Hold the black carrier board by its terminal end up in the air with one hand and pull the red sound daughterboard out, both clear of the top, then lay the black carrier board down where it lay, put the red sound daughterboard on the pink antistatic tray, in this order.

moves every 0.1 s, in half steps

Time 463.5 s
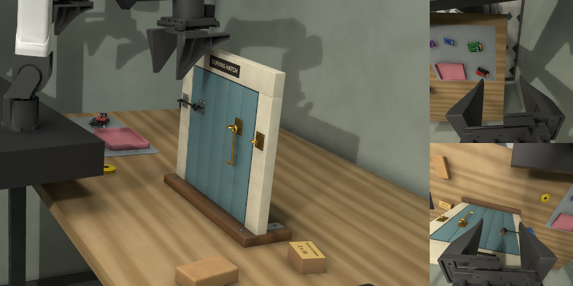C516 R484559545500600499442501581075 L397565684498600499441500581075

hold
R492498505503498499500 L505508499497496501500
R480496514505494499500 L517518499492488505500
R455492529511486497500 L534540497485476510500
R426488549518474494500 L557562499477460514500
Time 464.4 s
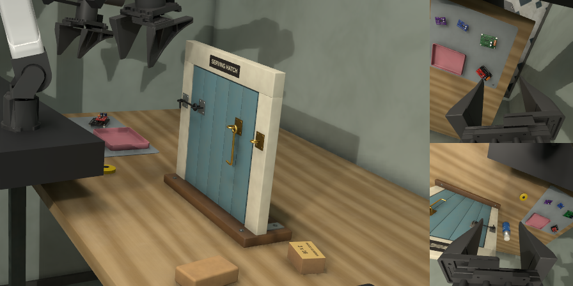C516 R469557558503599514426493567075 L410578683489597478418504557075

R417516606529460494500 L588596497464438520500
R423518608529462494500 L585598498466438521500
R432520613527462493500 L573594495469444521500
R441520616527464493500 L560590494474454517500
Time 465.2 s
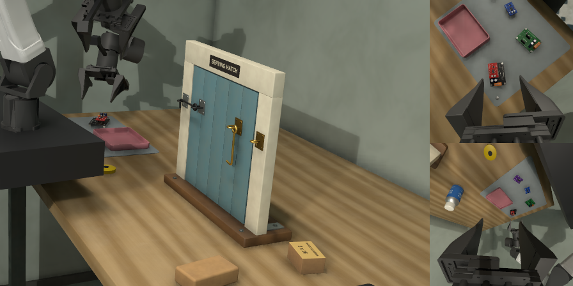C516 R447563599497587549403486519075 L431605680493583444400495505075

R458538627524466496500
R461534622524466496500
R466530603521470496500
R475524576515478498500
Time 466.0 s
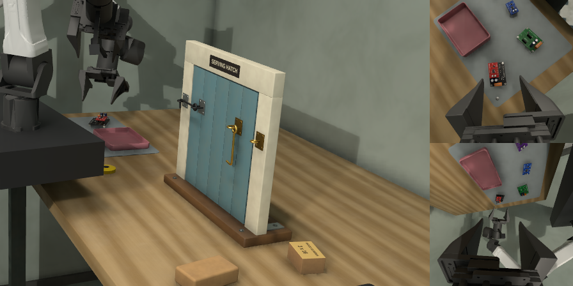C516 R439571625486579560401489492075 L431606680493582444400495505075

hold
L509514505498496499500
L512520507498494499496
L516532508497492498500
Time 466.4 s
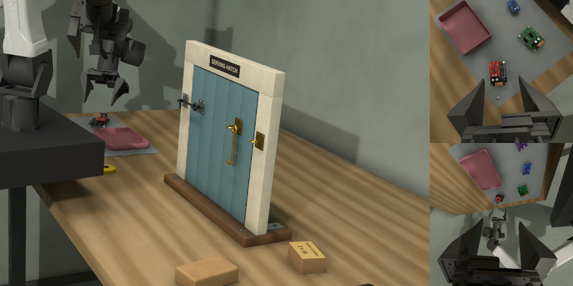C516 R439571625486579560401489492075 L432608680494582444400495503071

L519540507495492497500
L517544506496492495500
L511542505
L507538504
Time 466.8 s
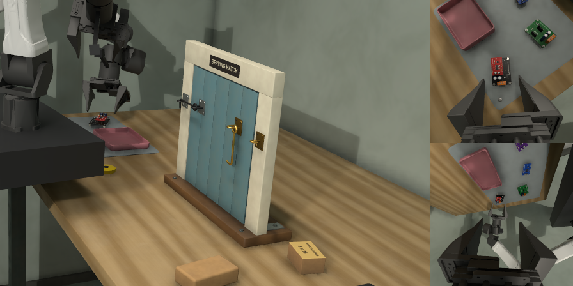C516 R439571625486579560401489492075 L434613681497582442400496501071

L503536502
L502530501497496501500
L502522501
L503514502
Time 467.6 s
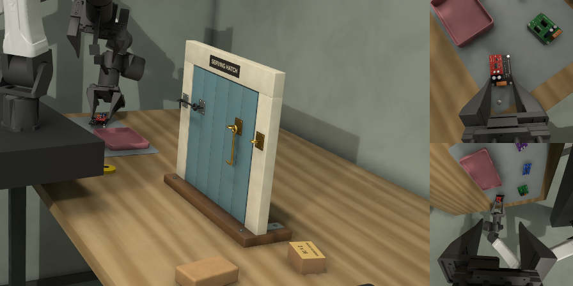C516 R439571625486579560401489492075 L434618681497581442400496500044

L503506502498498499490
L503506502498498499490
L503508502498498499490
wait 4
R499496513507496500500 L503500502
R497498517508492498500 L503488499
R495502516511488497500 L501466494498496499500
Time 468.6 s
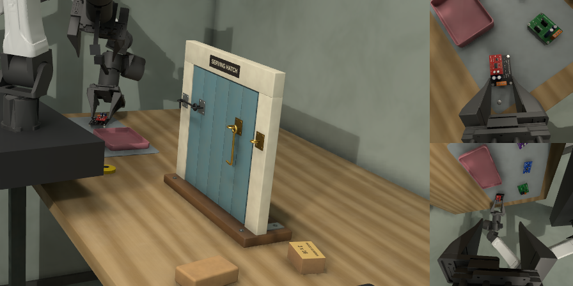C516 R439570626486577562401489491075 L434618681497581442400496500044

R494510513511484497500 L499440486500492500500
R491516511511482497500 L499414471500486500500
R489518510511480497500 L503398453501482498500
R493518512511482497500 L501404428500478496500
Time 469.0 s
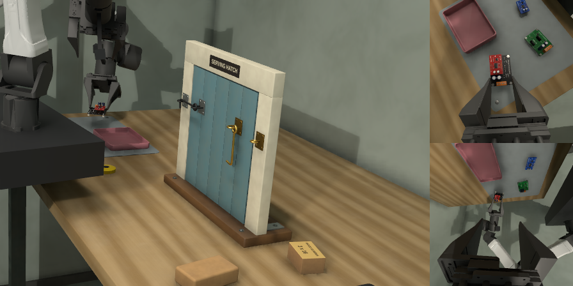C516 R439571628482573566402492481075 L433608677499582442400495494044

R490518513513480498500 L495418408499474497500
R491518511514480497500 L487432394499470502500
R492520509514482497500 L485438390499468502500
R495520509511482497500 L485438393499468502500
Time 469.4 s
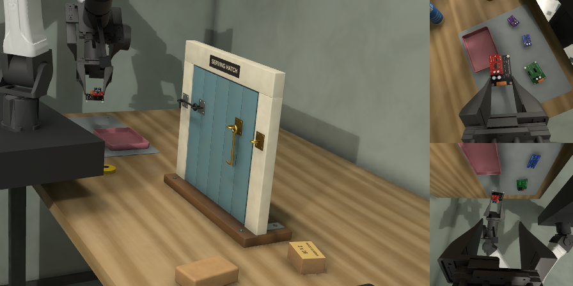C516 R437573630476568569405496470075 L431596661509582444403495478044

R497518510511484497500 L486438400499470502500
R498516508508486498500 L486448419499474502500
R497514505505490499500 L490462440499482502500
R498512503503494499500 L492478463
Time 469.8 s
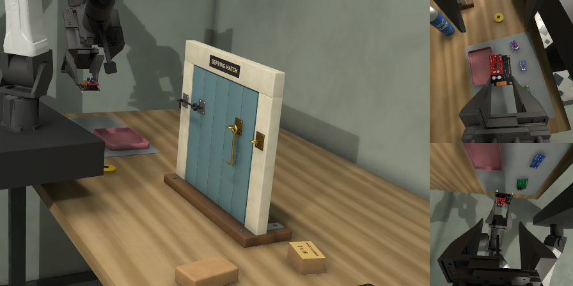C516 R436575632471565570408500462075 L429588647517582446407494463044

L496488484500496500500
hold
hold
R499518497497498501497
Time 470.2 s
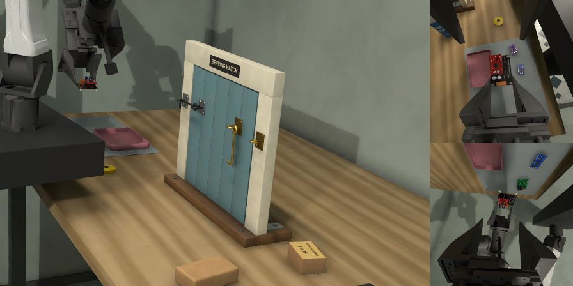C516 R436575632471564571408500461075 L429588645517582446408493461044

R499526497496498502491
R503530507494502506500
R505530519496502507492
R500536523495500509500
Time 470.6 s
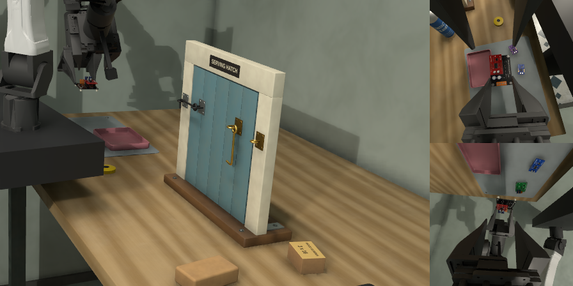C516 R436579633470566569408497462058 L429588645517582446408493461044

R494536525496498507496
R493530526497498505500
R495526523
R493526515499500502500
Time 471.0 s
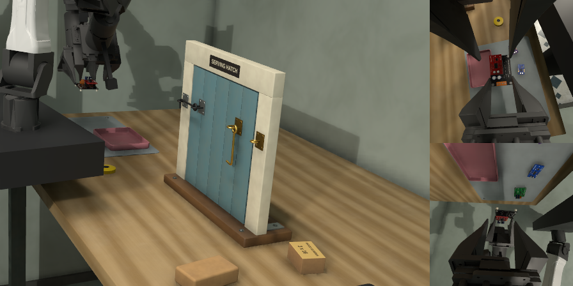C516 R435586635467568566408493462054 L429588645517582446408493461044

R495526504497502501500
R497522498496502500500
hold
hold
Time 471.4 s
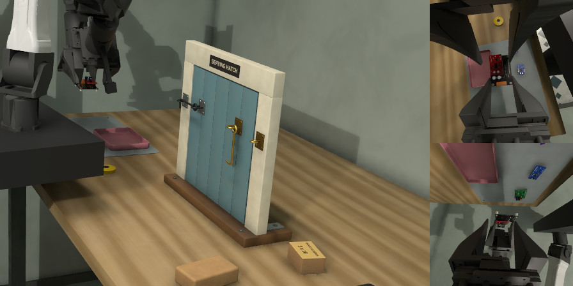C516 R435588636468568565408493462054 L429588645517582446408493461044

hold
R495514492497500501493
R495518490496500502486
R495518490
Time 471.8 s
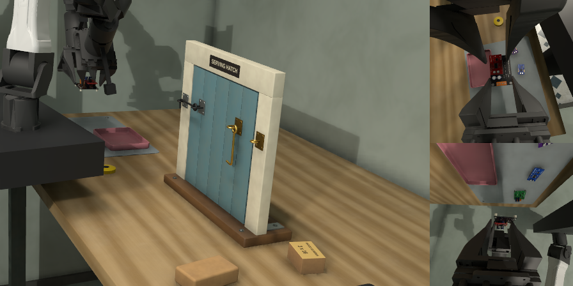C516 R435589635468569565408492462040 L429588645517582446408493461044

R494514494497500501500
hold
hold
R496510495497500501460
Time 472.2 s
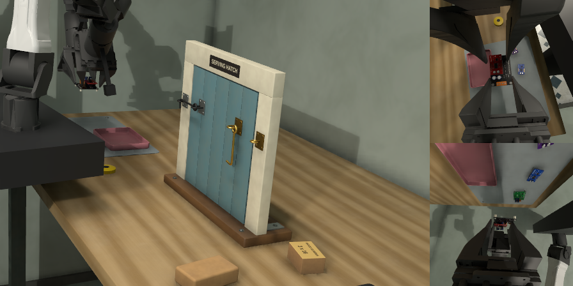C516 R435589635467569565408492462030 L429588645517582446408493461044

hold
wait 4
R498494496498500499500 L499504497501498498500
R500480496497500498500 L498516496502498501500
R504460498498498496500 L495530497501498503500
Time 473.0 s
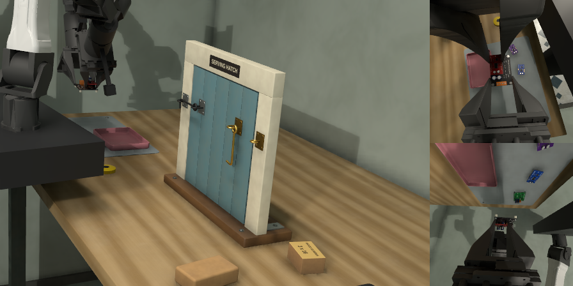C516 R435589634468570564408492462024 L429588644517582446408493462044

R508442502498498496500 L491542499503500507500
R508430510500498500500 L486556503
R507424519504496505500 L479568508508498514500
R505424526511494502500 L474574512513498517500
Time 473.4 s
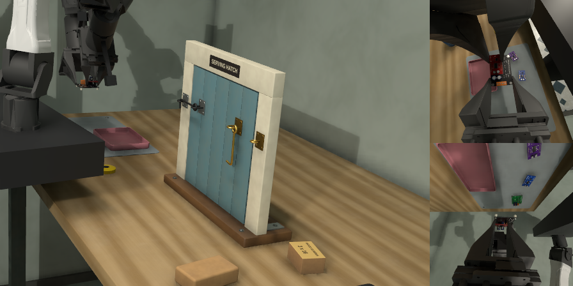C516 R437586631469576557407488465024 L431587641520577440407495463044

R505424534519494495500 L470582519
R505428538526492488500 L464586525522498525500
R503426542532490482500 L460588527
R502424543533488480500 L455590529
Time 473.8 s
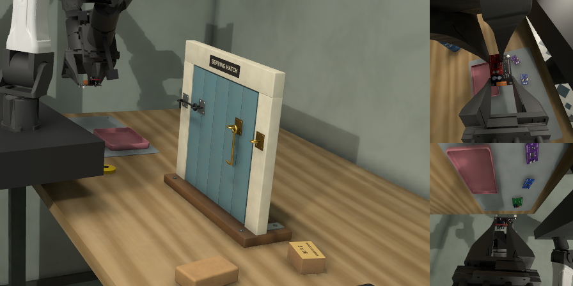C516 R438585630472579555407492465024 L432587640522575438407498464044

R500426542533488485500 L454592530
R501434538526492495500 L452588529
R500460523512496507500 L464552518
R497478512502498515500 L481524512
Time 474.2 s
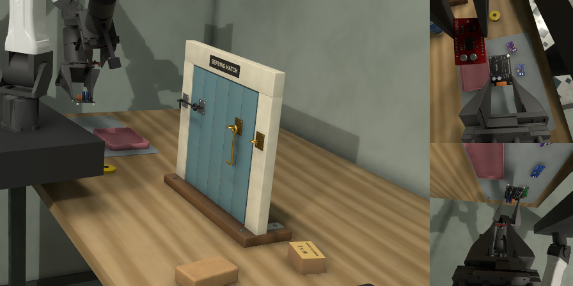C516 R438577634474574562408500461024 L427597643514582445408491462044

R500486504497500517500 L489516510506500506500
R503494502494502513500
hold
hold
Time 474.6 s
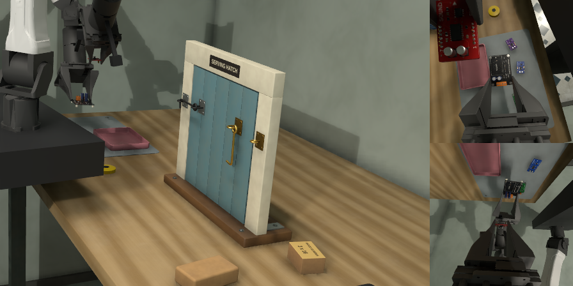C516 R438575634469573561408493461024 L427598644514583446408490462044

hold
R504500498 L499512518501504503500
R506500494 L504518535503510502500
R509504489 L512522561504518500500
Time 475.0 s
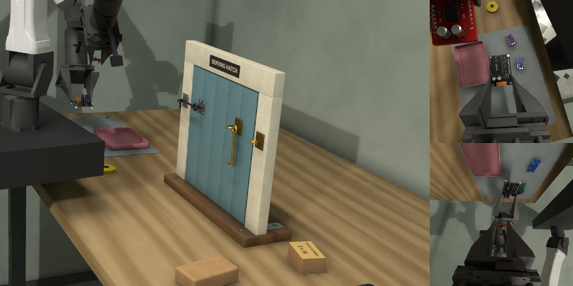C516 R439575634469573561408492462024 L427600647511584447407490465044

R509508485499504502500 L518524586504524498500
R511524481497508501500 L519526603505530496500
R514540485498514499500 L514530612505532496500
R520552491499520497500 L514534609505534496500
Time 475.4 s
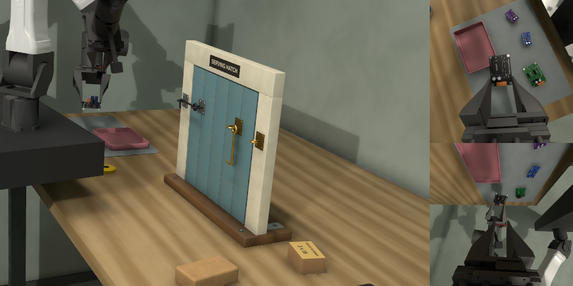C516 R440579632472573562406492467024 L431603663504585448402493481044

R523560497500524496500 L514540604504532498500
R526568499498524496500 L510548592503528499500
R527574498496526495500 L506554579503522499500
R527576498495526497500 L501556557502516501500
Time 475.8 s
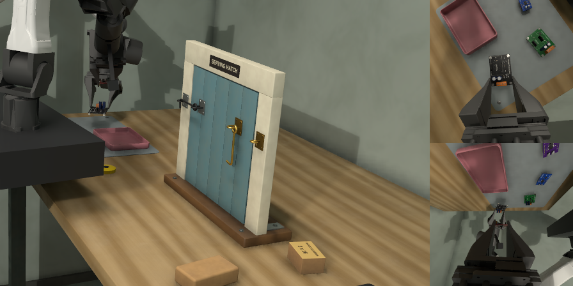C516 R444589632483574565402495480024 L433611678498586449400495497044

R527576498495528497500 L501552538502512501500
R527574498495526497500 L503546523501506498500
R525570497496524495500 L506540513502504497500
R521558496498520496500 L506532509
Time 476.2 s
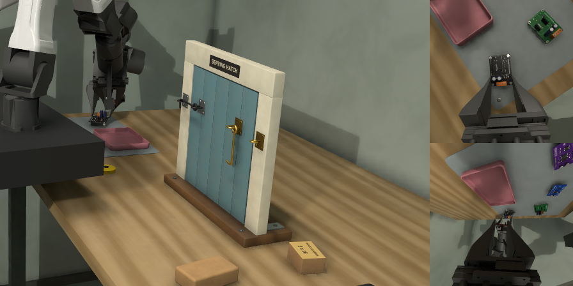C516 R449600632493575565400497494024 L433617681496586450400496501044

R515546498497516498500 L506526509
R508530498
hold
hold
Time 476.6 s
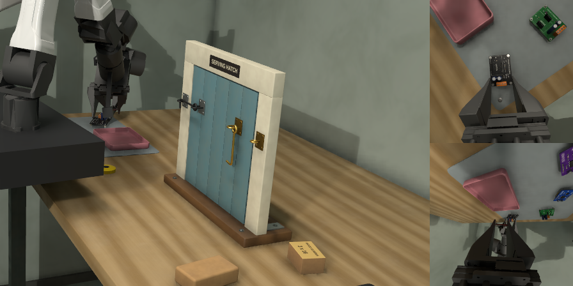C516 R450604633497576565400498498024 L434618682496586450400496501044

hold
L501514503501500498526
L501512503
L501510503
R502510497 L497506501
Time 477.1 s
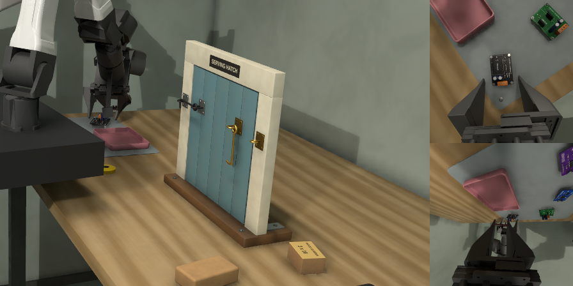C516 R450604633497576565400498498024 L434618682497587450400497501070

R505512503501502503500 L496498502
R511518513 L497488505
R518534520502504504500 L497470510
R523548528504504505500 L498448515
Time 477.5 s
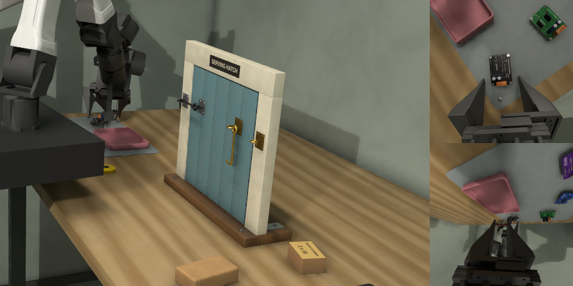C516 R451607633496576564400496499024 L433618682496586450400496501070

R526556530 L504422528
R525558529505502503500 L511404539
R522552522503502502500 L513396548506500494500
R514546515 L510398546
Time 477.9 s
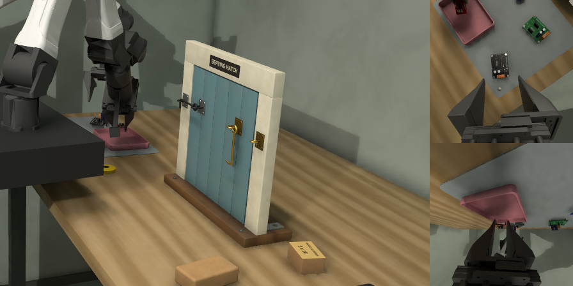C516 R454617637496575565400494500024 L434606686496586449400495500070

R508536510 L505418538508500498500
R503530507 L501438529509502496500
R503522507 L502458520509502496500
R504516509 L503472514
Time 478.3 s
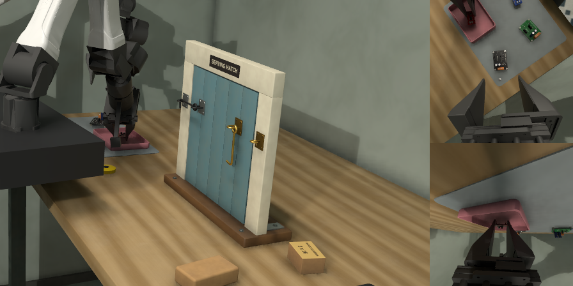C516 R455622637496575565400494500024 L434596691495587452400495501070

R503512507502500501500
hold
hold
R498508499499500502520
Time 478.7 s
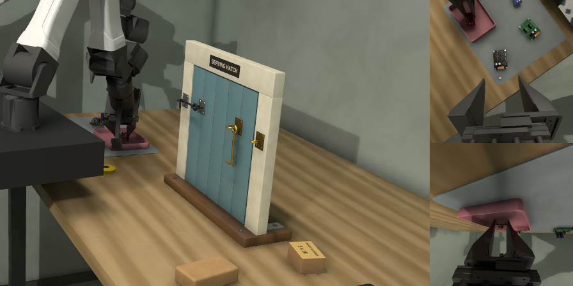C516 R455622639496575566400495500024 L434596691495588452400495501070

R499506497
R499506497
R499502497
R500496496
R500484493
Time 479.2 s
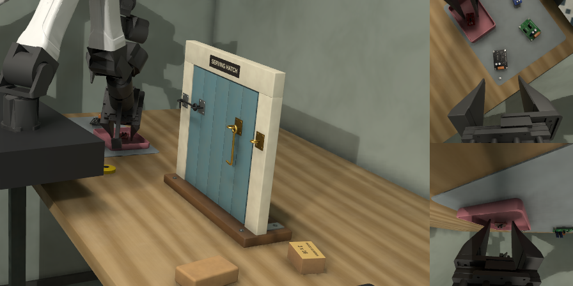C516 R455622638496575567400494500044 L434596691495588452400495501070

R500464488
R501440482
R502418473
R503406464
